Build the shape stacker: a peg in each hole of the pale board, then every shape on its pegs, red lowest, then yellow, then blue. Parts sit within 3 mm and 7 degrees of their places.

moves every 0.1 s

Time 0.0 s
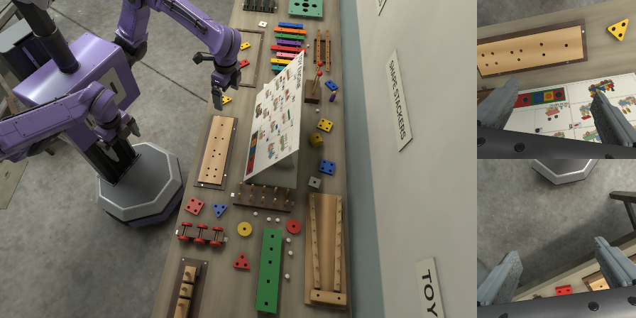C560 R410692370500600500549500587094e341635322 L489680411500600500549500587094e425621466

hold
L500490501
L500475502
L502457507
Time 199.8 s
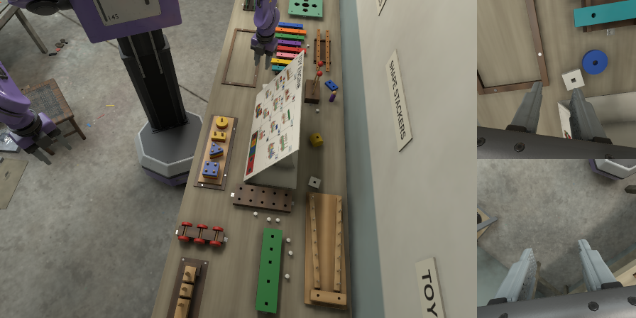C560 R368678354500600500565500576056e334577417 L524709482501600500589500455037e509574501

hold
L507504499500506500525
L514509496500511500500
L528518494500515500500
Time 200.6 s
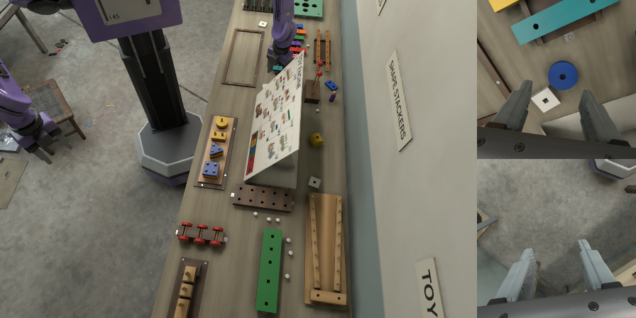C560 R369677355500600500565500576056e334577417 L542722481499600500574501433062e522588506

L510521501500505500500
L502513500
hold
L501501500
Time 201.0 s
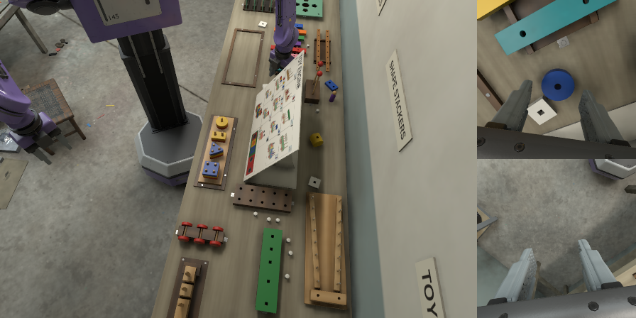C560 R368678355500600500565500576056e334577417 L543727481499600500572501430062e525594506

hold
hold
L500504500
L501510500
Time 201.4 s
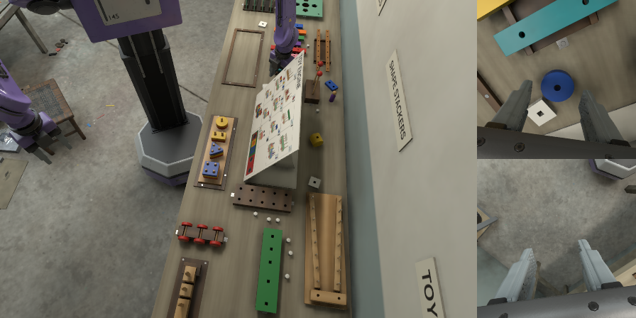C560 R368678355500600500565500576056e334577417 L543728481499600500572501431062e525594506

L501515500
L501518500
L500516500
L500512500499500499500
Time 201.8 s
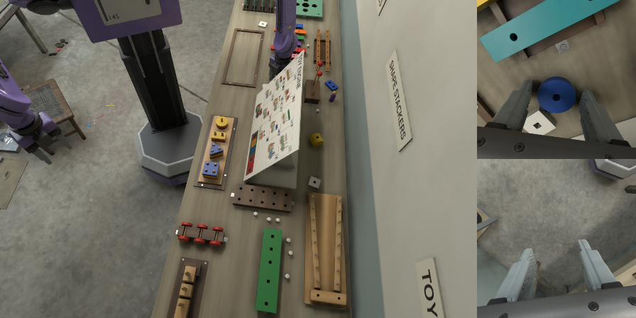C560 R369678355500600500565500576056e334577417 L543734481499600500572501431062e527599504

hold
L500502500
hold
hold
hold
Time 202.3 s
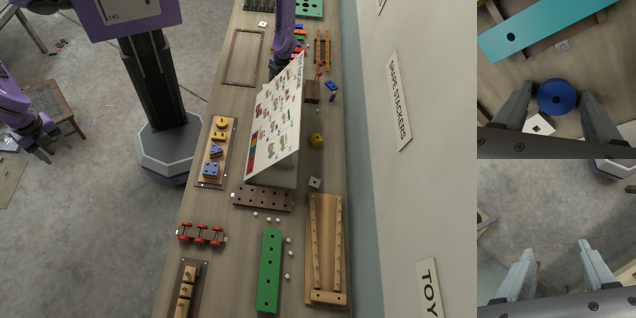C560 R368678355500600500565500576056e334577417 L543735481500600499572499431062e527600502

L500500500500500500475
hold
hold
hold
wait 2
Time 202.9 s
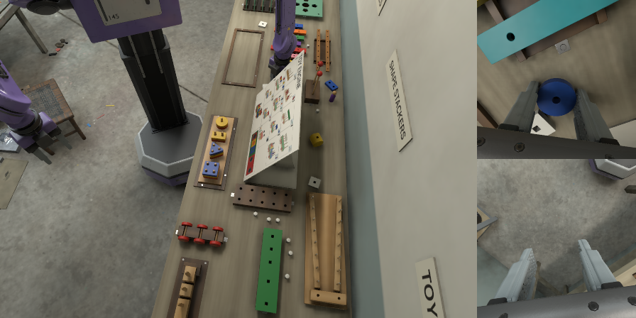C560 R368678355500600500565500576056e334577417 L543735481500600499572499431047e527600502

L494482501500499500500
L486464502500497500500
L469451502500495500500
L453451501501493500500
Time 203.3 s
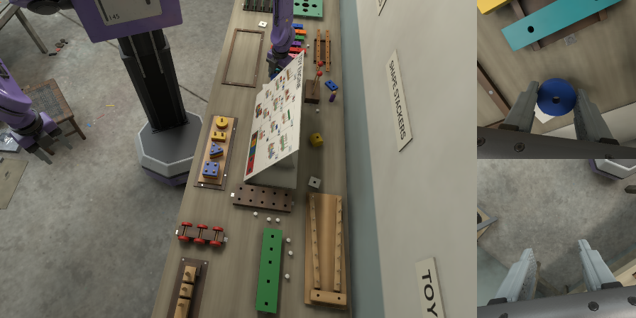C560 R369678355500600500565500576056e334577417 L541727481501600499573499432047e522590503

L442456495501492501500
L439464486500492501500
L443475470500492501500
L449484456500492501500
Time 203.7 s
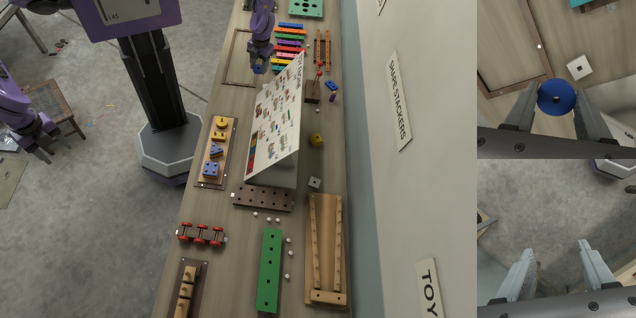C560 R368678355500600500565500576056e334577417 L520711478501600499580499440047e506574493

L456492443500493501500
L461496436500494501500
L463499432499495501500
L463500432499495501500
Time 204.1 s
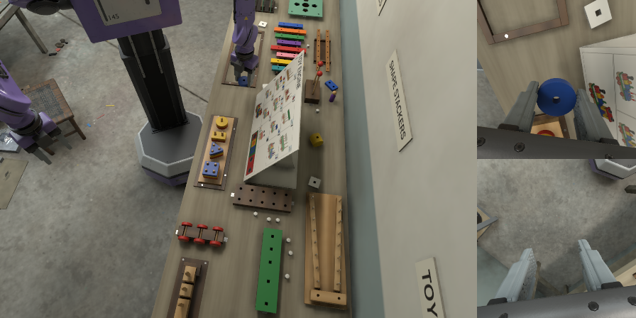C560 R368678355500600500565500576056e334577417 L505708458501600500585499447047e495573478

L462502433499495501500
L461504435499495501500
L462509439499494501500
L466514447499494501500
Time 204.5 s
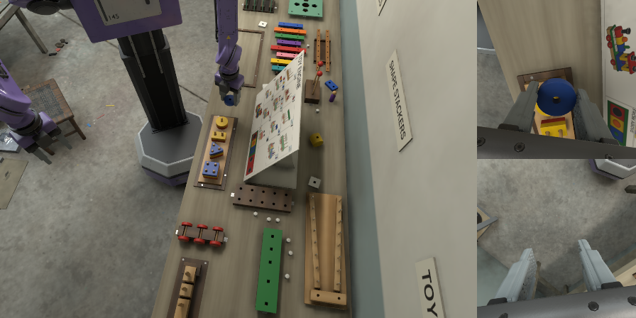C560 R368678355500600500565500576056e334577417 L490710431501600500588499453047e486578465

L476519463499493501500
L486520479499494500500
L494514491499496500500
hold
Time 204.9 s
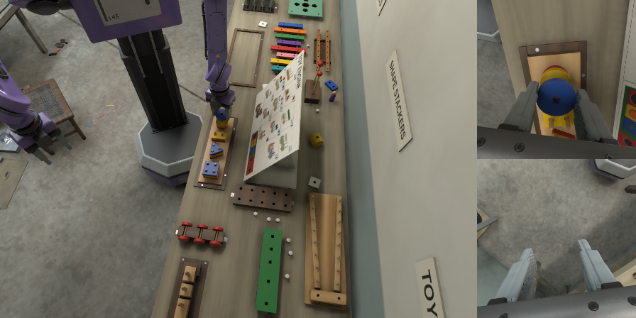C560 R368678354500600500565500576056e334577417 L483716421501600500591499460047e481585456

hold
hold
hold
L500501500
L500502501
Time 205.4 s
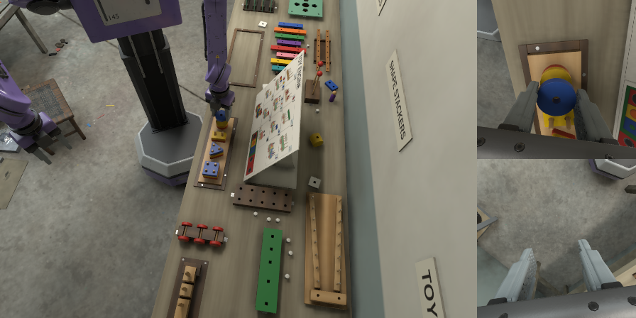C560 R368678355500600500565500576056e334577417 L483716420501600499592499460047e481585456

L500504501
L500505501
L500506500
L500507500
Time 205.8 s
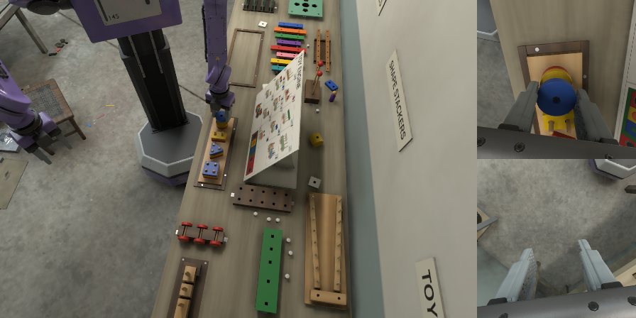C560 R368678355500600500565500576056e334577417 L483718421501600499592499460047e481586455

L500507500
L500507500
L500506500
L500506500
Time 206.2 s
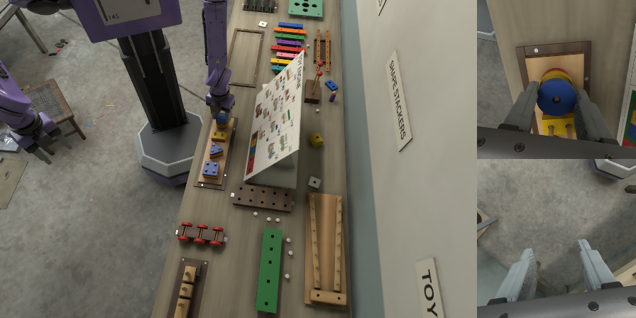C560 R368678355500600500565500576056e334577417 L483721421501600499592499460047e481588454

L500506500
L500507500
L500506500
L500504500
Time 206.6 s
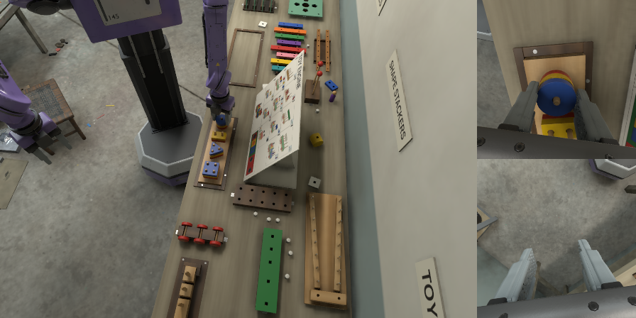C560 R368678355500600500565500576056e334577417 L483723421501600499592499460047e481590452

hold
hold
L500500500500500501510
hold
